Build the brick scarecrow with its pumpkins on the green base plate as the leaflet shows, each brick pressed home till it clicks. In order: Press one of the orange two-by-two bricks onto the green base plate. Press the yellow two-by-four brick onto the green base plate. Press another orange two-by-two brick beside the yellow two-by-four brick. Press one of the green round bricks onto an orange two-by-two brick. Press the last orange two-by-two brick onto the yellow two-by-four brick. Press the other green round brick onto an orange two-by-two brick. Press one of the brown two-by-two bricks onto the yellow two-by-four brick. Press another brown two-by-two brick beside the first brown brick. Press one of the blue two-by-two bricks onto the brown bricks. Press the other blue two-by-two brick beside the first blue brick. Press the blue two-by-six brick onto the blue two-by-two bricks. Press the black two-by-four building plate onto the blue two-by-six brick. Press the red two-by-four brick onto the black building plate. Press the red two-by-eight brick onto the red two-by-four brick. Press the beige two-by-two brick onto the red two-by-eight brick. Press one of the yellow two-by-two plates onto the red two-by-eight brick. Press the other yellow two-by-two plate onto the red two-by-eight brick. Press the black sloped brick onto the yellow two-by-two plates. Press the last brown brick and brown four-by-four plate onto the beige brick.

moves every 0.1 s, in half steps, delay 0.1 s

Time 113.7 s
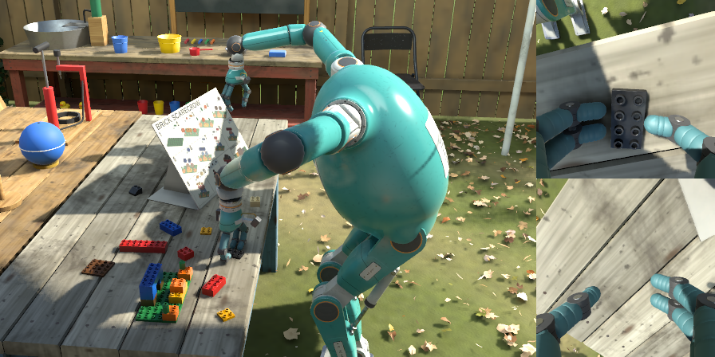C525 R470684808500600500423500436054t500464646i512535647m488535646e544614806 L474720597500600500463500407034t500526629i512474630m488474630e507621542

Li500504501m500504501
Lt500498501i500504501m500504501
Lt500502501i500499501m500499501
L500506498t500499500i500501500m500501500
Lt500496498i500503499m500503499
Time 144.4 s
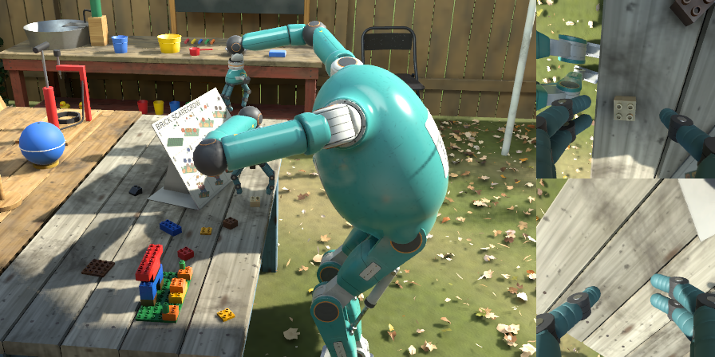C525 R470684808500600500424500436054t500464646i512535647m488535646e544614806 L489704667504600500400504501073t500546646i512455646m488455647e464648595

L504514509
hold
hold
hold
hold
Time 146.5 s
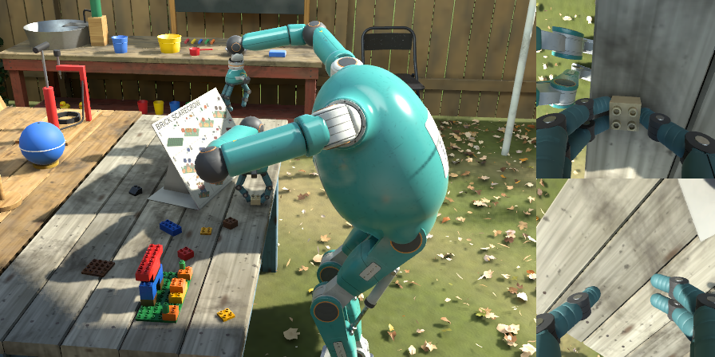C525 R470684808500600500423500436054t500464646i512535647m488535646e544614806 L489711669504600500400504500025t500521645i512478646m488478646e464652597

L482438468
L470444442
L458456419500502500500e526442403
L452468408e541444392
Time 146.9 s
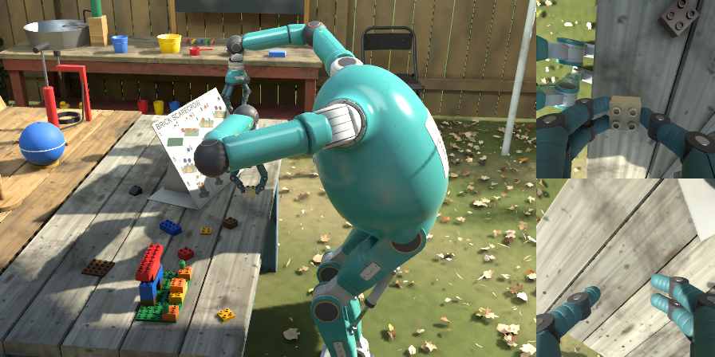C525 R470684808500600500424500436054t500464646i512535647m488535646e544614806 L484700660504600500400504500025t500521645i512478646m488478646e465645589

L451476405498502500500
L451482403498504500500
L449484403
L449482403500502500500
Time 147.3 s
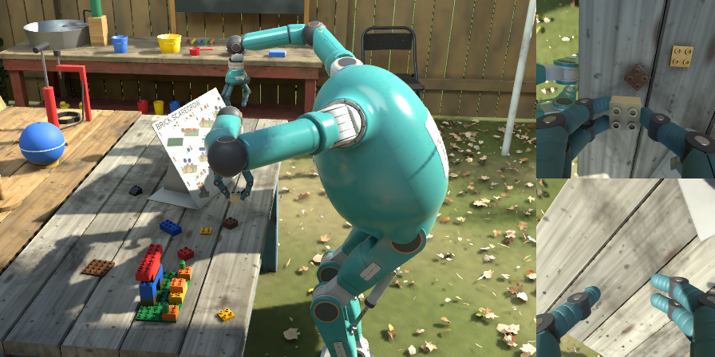C525 R470684808500600500424500436054t500464646i512535647m488535646e544614806 L474695639504600500400504502025t500521645i512478646m488478646e476634566

L449482403
L451484403498502500500
L451484403498504500500
L449482403
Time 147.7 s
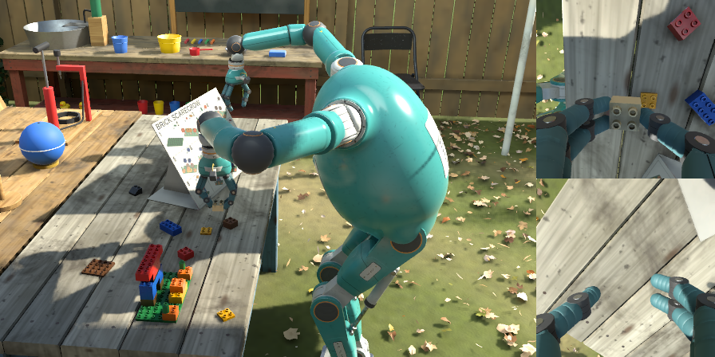C525 R470684808500600500423500436054t500464646i512535647m488535646e544614806 L463691617505600500400505503025t500521645i512478646m488478646e491625551

L449482403500502500500
L449482403500502500500
L449482405498504500500
L451484405
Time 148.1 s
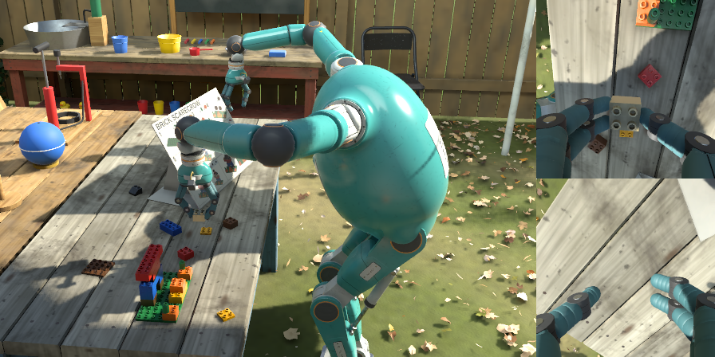C525 R470684808500600500423500436054t500464646i512535647m488535646e544614806 L452687596505600501400505505025t500521645i512478646m488478646e502619545

L451484403
L451482401500502500500
L451482403500504500500
L449484403
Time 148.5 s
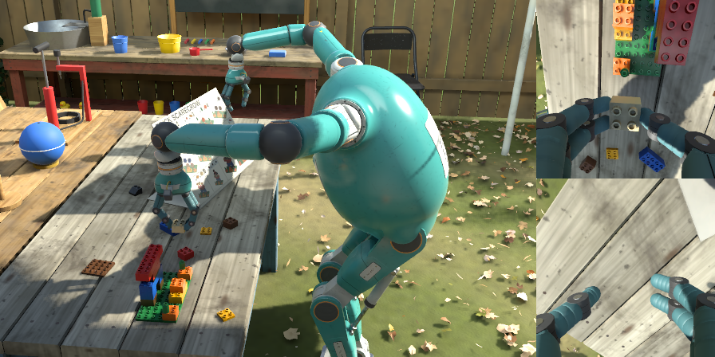C525 R470684808500600500423500436054t500464646i512535647m488535646e544614806 L441683575505600501400505507025t500521645i512478646m488478646e506616544

L451486405498502500500
L455490414498502500500e478508510
L461496426
L471504448498502502500
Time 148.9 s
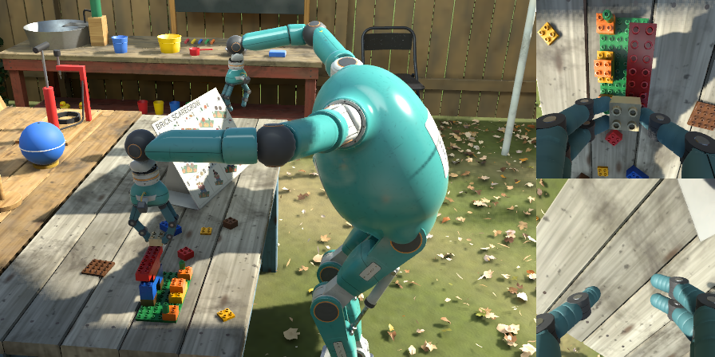C525 R470684808500600500424500436054t500464646i512535647m488535646e544614806 L431681556506600501401506508025t500521645i512478646m488478646e503618545

L485516469
L492512486
hold
hold
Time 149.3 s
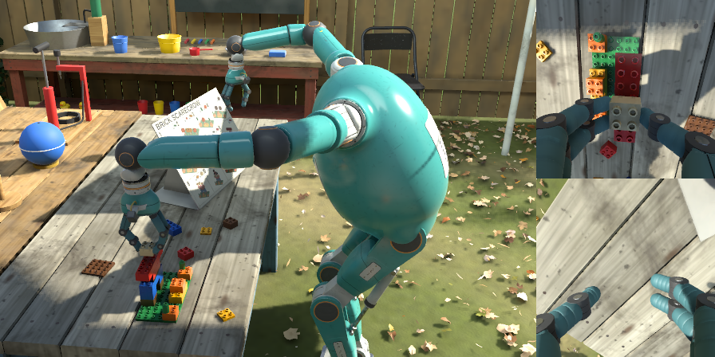C525 R470684808500600500423500436054t500464646i512535647m488535646e544614806 L428683550506600500401506509025t500521645i512478646m488478646e500620546

hold
L502510500
L502522500
L500520500502500498500
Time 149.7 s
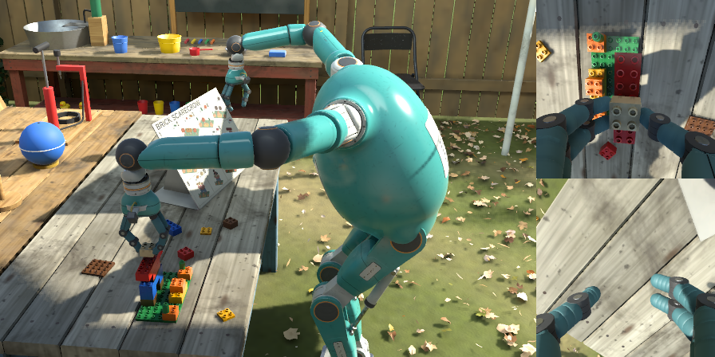C525 R470684808500600500423500436054t500464646i512535647m488535646e544614806 L428684550505600500401505509025t500521645i512478646m488478646e500620546

L500514500
L500512500500500500500
L500514500
L500520500
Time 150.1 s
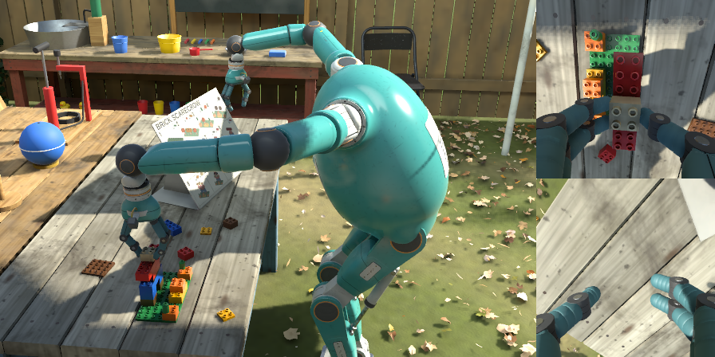C525 R471684808500600500423500436054t500464646i512535647m488535646e544613806 L428687550505600501401505509025t500521644i512478646m488478646e499622546

L500524500t500475489m500522491
L500520500
hold
L500520500m500521492
hold
L500518500t500480492i500516495m500516495
L500508500t500493498i500506499m500506499
L500500500t500501500i500499500m500499500
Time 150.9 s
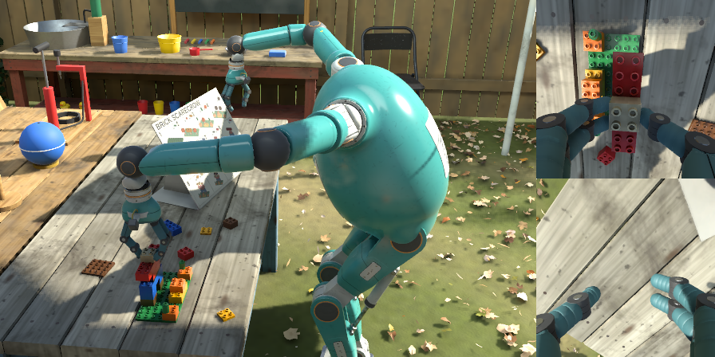C525 R471684808500600500424500436054t500464646i512535647m488535646e544614806 L428688550505600500401505509025t500521644i512478646m488478646e499622546

L500498500t500502500i500498500m500498500
Lt500503500i500497500m500497500
Lt500504500i500497500m500497500
Lt500512500i500490500m500490500
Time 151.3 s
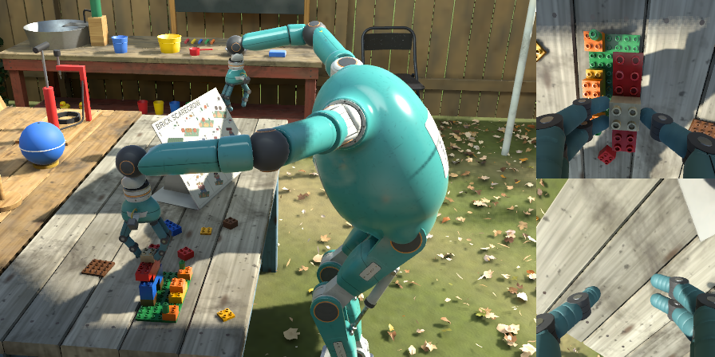C525 R470684808500600500423500436054t500464646i512535647m488535646e544614806 L428687550506600500401506509031t500524645i512475646m488476646e499622546

hold
Lm500493500
Lt500505501i500495501m500495501
Lt500511504i500489503m500488503
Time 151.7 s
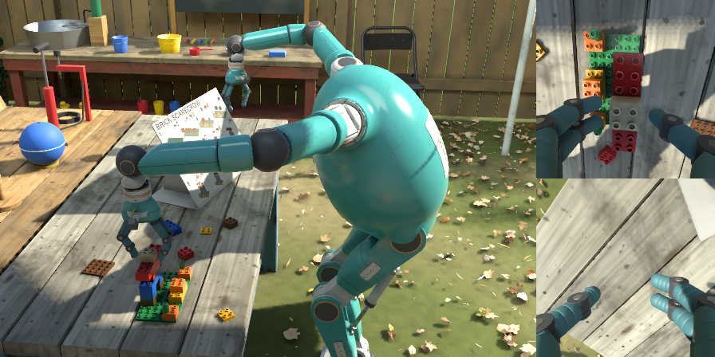C525 R470684808500600500423500436054t500464646i512535647m488535646e544614806 L428687550506600500401506509051t500535645i512467646m488467646e499622546

Lt500525504i500478503m500476503
Lt500534500i500467500m500472500
Lt500528497i500475498m500475498
Li500482497m500481497
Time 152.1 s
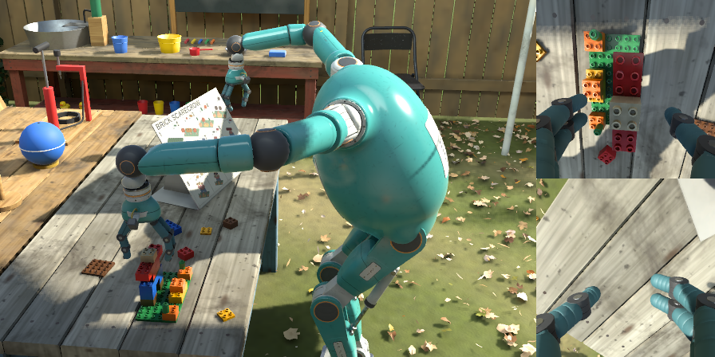C525 R470684808500600500423500436054t500464646i512535647m488535646e544614806 L428687550506600500401506509097t500559649i512444650m488445650e499622546

Lt500507498m500489498
Li500495499
hold
R500494500 L500498500t500492500i500508500m500507500
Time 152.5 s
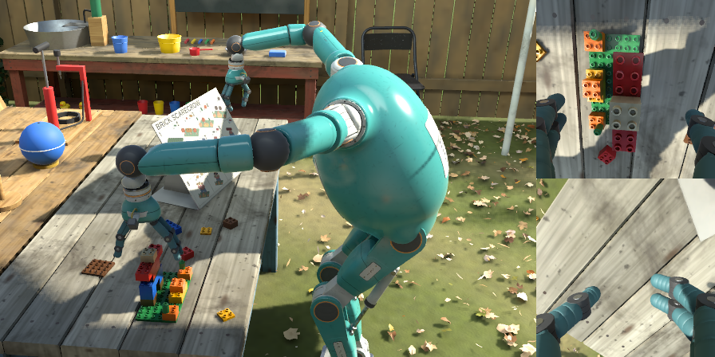C525 R470684808500600500423500436054t500464646i512535647m488535646e544614806 L428687550506600500401506509126t500575646i512427647m488426647e499622546

R500484500 L500492500t500488500i500512500m500512500
R500468500 L500482500t500489500i500511500m500511500
R502448500 L500470500t500491499i500510499m500510499
R502428500 L500468500t500493500i500511500m500510500
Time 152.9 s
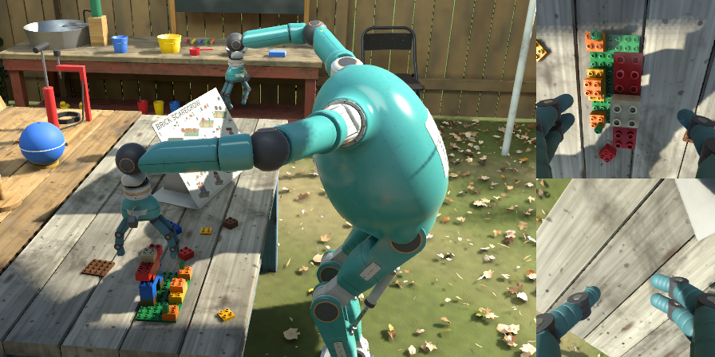C525 R470680808500600500424500436054t500464646i512535647m488535646e544613806 L428685550506600500401506509110t500564646i512437647m488437647e499621546

R500410500 L500476500t500494500i500511500m500511500
R500408498 L500486500t500494500i500512500m500511500
R500418498 Lt500493500i500511497m500511498
R500434498 Lt500493500i500511492m500511493
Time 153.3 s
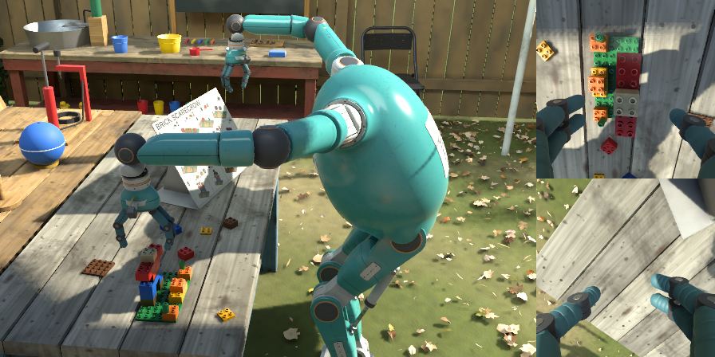C525 R470662808499600500423500436054t500464646i512535647m488535646e545609805 L428680550506600500401506509089t500556646i512451647m488450647e500620546

R500454500 Lt500492499i500513485m500512487
R502476500 Lt500491497i500512487m500512486
R500490500 Lt500491494i500504494m500509491
R500498500 Lt500491490i500503497m500504495
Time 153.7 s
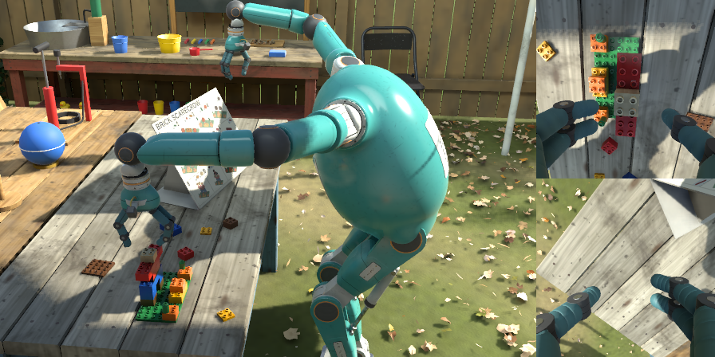C525 R471652807500600500423500436054t500464646i512535647m488535646e544607804 L428680550506600500401506509059t500545644i512469632m488468633e500620546

Lt500487487m500502499
Lt500489495i500503498m500502499
Lt500503501i500501499m500501500
Lt500503499
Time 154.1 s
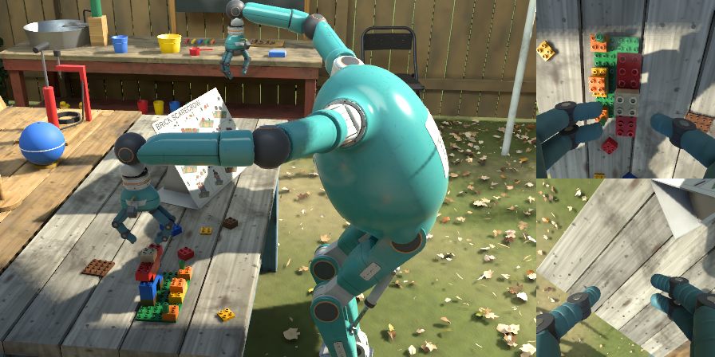C525 R470652807500600500423500436054t500464646i512535647m488535646e544607804 L428680550506600500401506509044t500532633i512471631m488471631e500620546

Lt500500495 B501500501
Lt500496495 B504503507
Lt500498499i500501500m500501500 B509510518
Lt500494499i500506498m500506498 B515517532
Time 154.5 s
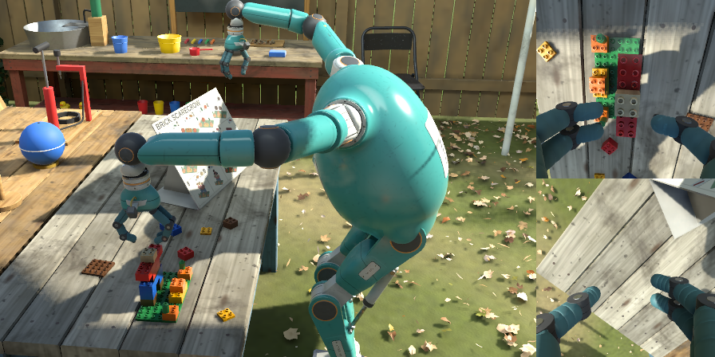C525 R469652807499600500424500435054t500464646i512535647m488535646e542607803 L429680549506600500401506508044t500533630i512471630m488471630e500620545

R495498493500500498500 Lt500499499i500500501m500499500 B521524544
B526529553
Lt500501500i500497501m500497501 B529533560
B530535564
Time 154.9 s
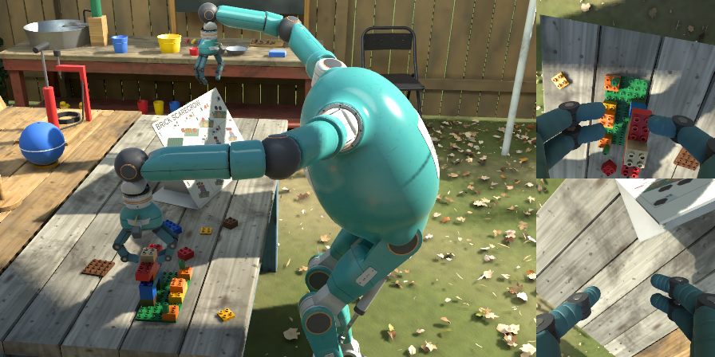C525 R443652785500600500432500426054t500464646i512535647m488535646e515607790 L434680524506600501400506496040t500530629i512473630m488472630e506620530

R500500498 B530536565
B529534562
B526531557
B523527549
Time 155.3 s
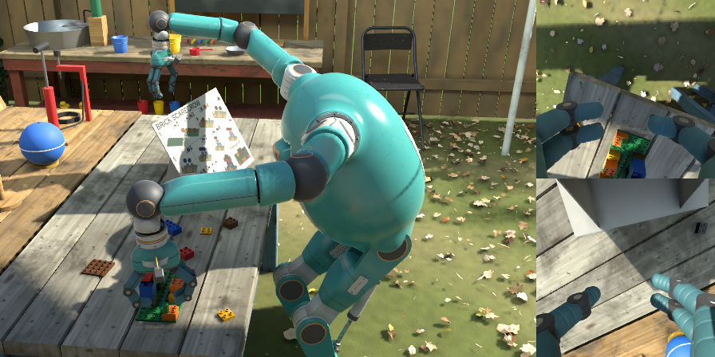C525 R407652744500600500448500415054t500464646i512535647m488535646e477607764 L449680486505600502403506477042t500530629i512471631m488471630e518620506

B519521540
B513514528
B506507514
hold
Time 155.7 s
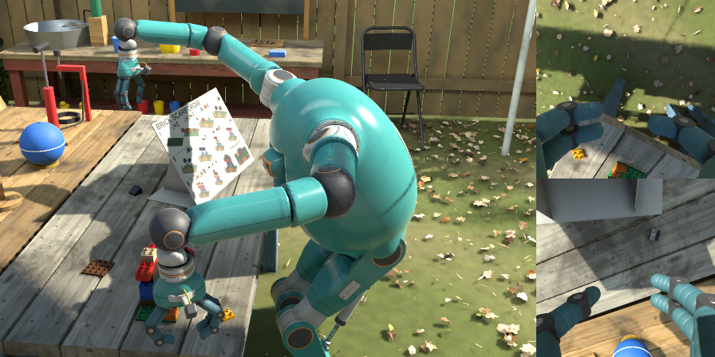C525 R388652714500600501459501409054t500464646i512535647m488535646e456607743 L462681464505600503407506465042t500530629i512471630m488471630e529620493

hold
hold
hold
hold
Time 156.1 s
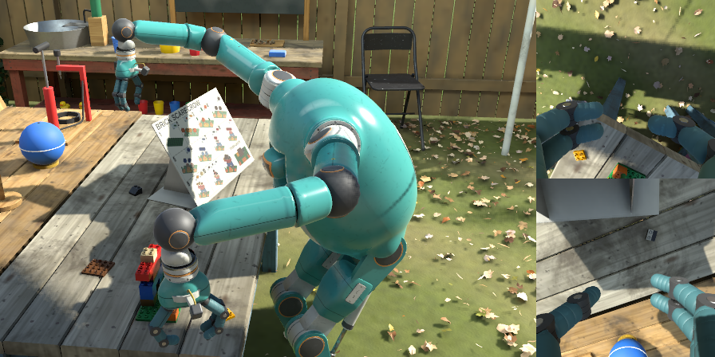C525 R388652714500600500459500409054t500464646i512535647m488535646e455607743 L464680464505600503407506465042t500530629i512471630m488471630e529620492

hold
hold
L502504511
L504510523500498500500
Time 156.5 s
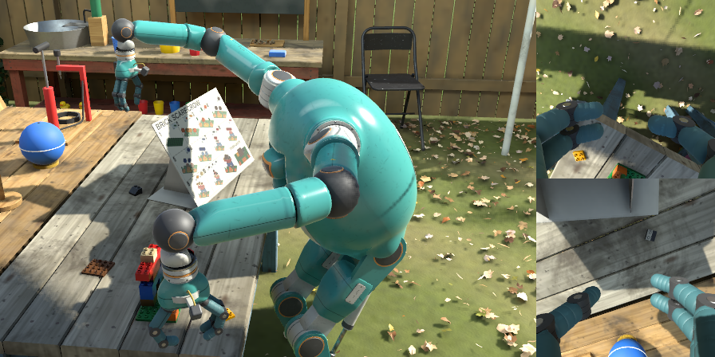C525 R388652714500600500459500409054t500464646i512535647m488535646e455607742 L464680464505600503407506465042t500530629i512471630m488471630e529620492

L509518540500494502500
L512524557500494502500
L515530574500492502500
L515536584500492502500
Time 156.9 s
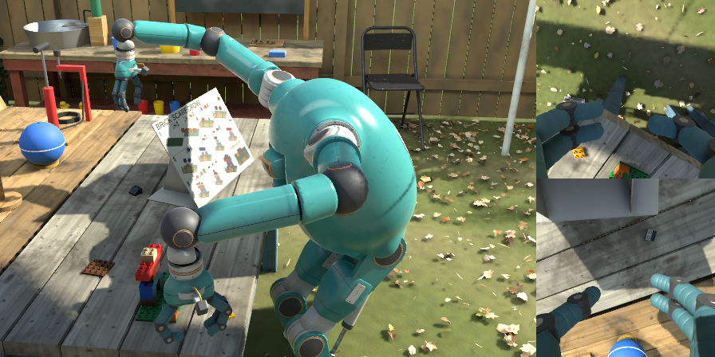C525 R388652714500600500459500409054t500464646i512535647m488535646e455607742 L465684472504600503408505462042t500530629i512471630m488471630e534618492

L518538591500490502500
L517538593500490502500
L517538593500492502500
L518538591500492502500
